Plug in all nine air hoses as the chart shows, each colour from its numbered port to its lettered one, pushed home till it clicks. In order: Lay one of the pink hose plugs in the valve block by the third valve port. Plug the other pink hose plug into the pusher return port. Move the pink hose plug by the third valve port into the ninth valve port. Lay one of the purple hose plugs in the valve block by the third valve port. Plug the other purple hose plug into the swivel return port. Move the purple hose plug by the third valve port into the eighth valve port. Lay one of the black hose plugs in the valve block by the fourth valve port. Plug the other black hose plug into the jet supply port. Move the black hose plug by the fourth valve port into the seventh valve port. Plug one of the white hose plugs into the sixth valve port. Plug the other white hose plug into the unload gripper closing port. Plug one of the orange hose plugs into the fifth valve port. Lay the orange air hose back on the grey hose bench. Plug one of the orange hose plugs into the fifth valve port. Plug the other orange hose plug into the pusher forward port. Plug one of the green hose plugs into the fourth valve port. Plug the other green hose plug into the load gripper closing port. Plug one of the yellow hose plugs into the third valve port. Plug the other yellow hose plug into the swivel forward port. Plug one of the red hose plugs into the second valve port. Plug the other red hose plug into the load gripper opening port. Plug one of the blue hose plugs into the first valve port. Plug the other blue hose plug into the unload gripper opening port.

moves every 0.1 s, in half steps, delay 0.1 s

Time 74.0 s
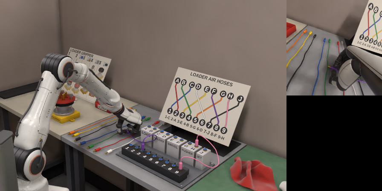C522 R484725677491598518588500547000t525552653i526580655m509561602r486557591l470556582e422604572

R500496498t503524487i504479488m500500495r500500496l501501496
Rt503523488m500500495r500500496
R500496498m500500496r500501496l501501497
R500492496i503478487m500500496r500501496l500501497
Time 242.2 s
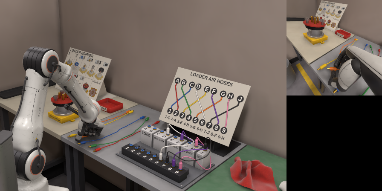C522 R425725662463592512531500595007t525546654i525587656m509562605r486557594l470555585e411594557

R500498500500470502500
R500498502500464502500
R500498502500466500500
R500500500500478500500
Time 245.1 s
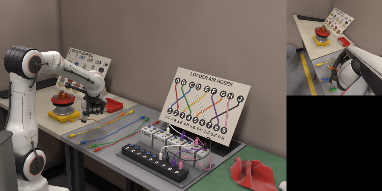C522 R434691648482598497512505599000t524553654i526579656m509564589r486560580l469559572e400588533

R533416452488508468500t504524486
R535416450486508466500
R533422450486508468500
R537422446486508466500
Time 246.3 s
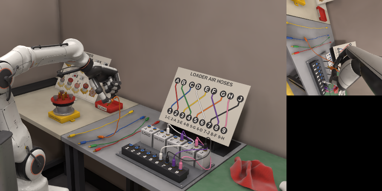C522 R475657611552579467543510590000t524553654i526579656m509564589r486561580l469559572e388591508

R584564475486510462500
R576568479488508466500
R574572479488506468500
R574574477490506468500
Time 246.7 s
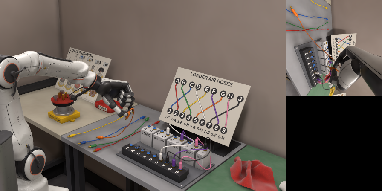C522 R493670605566561456551507586000t524553654i526579656m509564589r486561580l469559572e392589518

R572574477490506470500t504525486i505476485
R570576477492504474500
R568580477492504476500
R562578479494504480500
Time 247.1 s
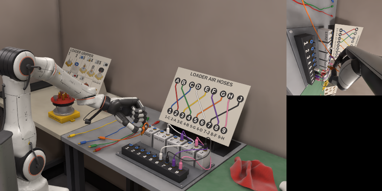C522 R509685600573545449557502582000t524553654i526579657m509564589r486561580l469559572e402588535

R552572483496500486500t504526485i505475484
R540564485
R526556488
R512538492500500498500
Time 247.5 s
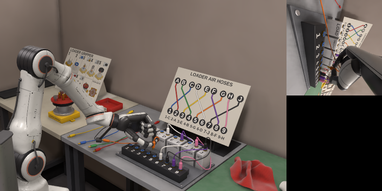C522 R518699597575540447557500582000t524553654i526579657m509564589r486561580l469559572e412591548

R504516496
R500502500
R500500500500498500500t504522488i505478487m500501499r500500499l500501499
Rt503518491i504482490m500501498r499501497l500501498
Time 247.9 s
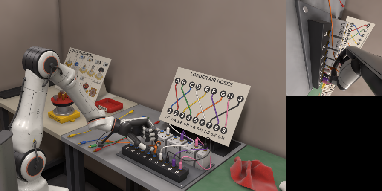C522 R519701596575539447557500582000t524553655i526579657m509564589r486561579l469559572e413592549

Rt502514493i503486492m500501497l500501498
Rt502513494i503487493m500500499r500501499
R498502498m500500501r500500501l501500501
R498508498
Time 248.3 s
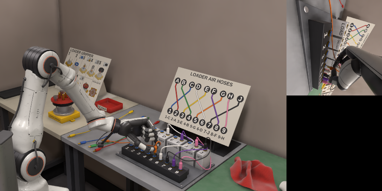C522 R519702596576539448557500582000t524553655i527579657m509565587r486562578l468560571e413592549

R500510500
R500510500
R498510500
R498510500
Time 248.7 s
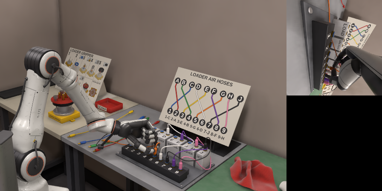C522 R519704597576539448557500582000t524553655i527579657m509565588r486562579l468560571e415593551

Rt502514493i501486492m500499501l501499501
R498504498t503517491i502484490
Rt504520490i504481489
Rt504522488i505479487
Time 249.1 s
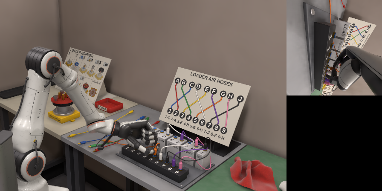C522 R519705597576539448557500582000t523553655i526579657m509564588r486562579l469559572e415593552

Rt505526486i506476484
R496504498t505527485i506474483
R494506498502500498500
R494510496t505527484
R496514496
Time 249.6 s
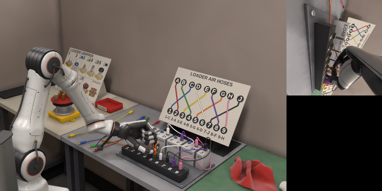C522 R518705597576539448557498582000t523553655i526579658m509564589r486562579l469559572e415593552

R496516496
R496516496
R496520494
R496522494
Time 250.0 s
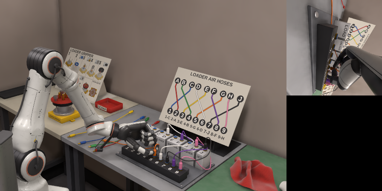C522 R518707597576539448557497582000t521554655i526579658m509564589r486562579l469559572e416594554

R496524492
R498520492
hold
hold
R498508494t506521488i505478486
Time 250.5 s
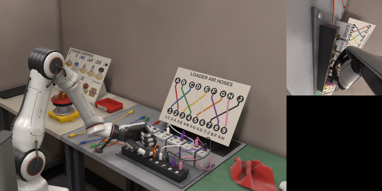C522 R518708597576539449557497582000t521554654i526580658m509564589r486562579l469559572e417594554

R500500498t502508496i502491495
R500498498t500499500i500501500l500500501
R496494500l500500501
R484478508t499498500i499502500l501500500
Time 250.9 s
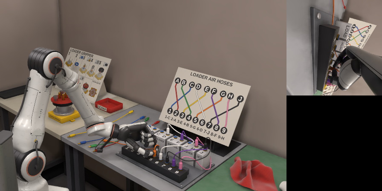C522 R518708597576539448557498582000t521553655i526581658m509564589r486562579l468559572e416594554

R470460518502500504500t500497500i500502500l501500500
R454454533506498514500t500495500i499505500m500499502r500499501l501499501
R447460543510496524500t502494500i499507499m500499508r500497506l501497504
R443472551514494532500i500504499m500499508r500498505l502496505
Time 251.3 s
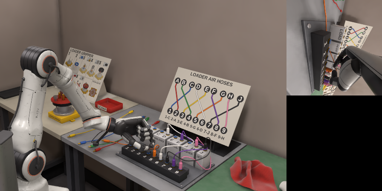C522 R510700602574545450556500583004t521549655i525585658m509563590r486561580l469559573e408590545

R445484551516494536500t502498500m500500509r500498509l501498507
R449490549516494536500t502500500m499500508r500499506
R455492545516492536500i500500499m499499507r500500505l500500503
R460492539516494536500m500500503r500500503l501500502
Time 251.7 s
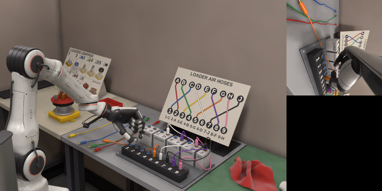C522 R498699613562567459551504586008t524546655i525588657m509562602r486558589l469556581e402589537

R466492534516494534500m500500502r500500503l501500502
R468492532516494530500m500500502l501500503
R472492528514494528500r500499502
R474494526512496526500
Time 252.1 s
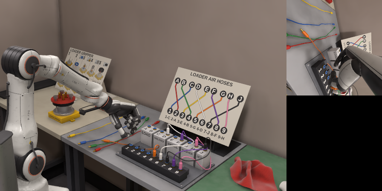C522 R489698621546583470546506589008t524546655i525588656m509561605r486558593l470555584e401588534

R478494526512496526500
R478496524512496526500
R478496522512496524500
R478498522512496524500
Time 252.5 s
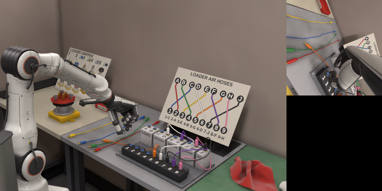C522 R483698628531593478542507591008t524546655i525588656m509561605r486557593l470555584e401588534

R478498524512496526500
R474500526512496528500
R472502528514494528500
R470502530516494530500
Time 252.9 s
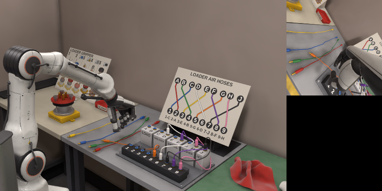C522 R476699634513598487537507593008t524546655i525588656m509561605r486557593l470555584e404588536

R466504534516494534500
R461510541516494538500
R457520545519494540500
R461536543518494538500
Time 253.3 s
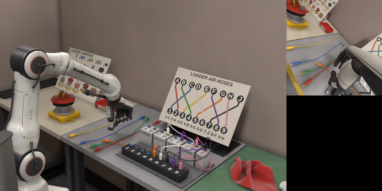C522 R467700643489599498530505595008t524546655i525588656m509561605r486557593l470555584e410590542

R466552534518494536500
R478564524514496530500
R490566514512498520500
R494558504508500512500
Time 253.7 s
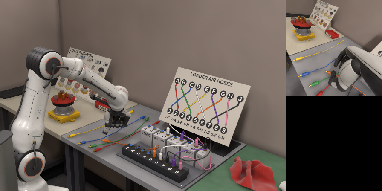C522 R459712650467594507525502597008t524546655i525588656m509561605r486557593l470555584e420594552

R498546498
R500526498
hold
hold
